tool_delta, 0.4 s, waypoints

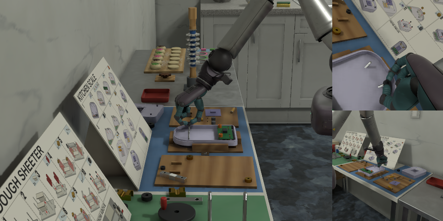R 57 595 1564, -4 100 -2, -92 -5 -38, 3, tips 18 34 106, 19 58 108, 7 45 64, -10 42 58, -22 41 52. Base. Camera 641, -1 33 94, 100 2 0

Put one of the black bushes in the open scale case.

R499499522500500500498t500503499i501496498m500500500r500500500l500500500
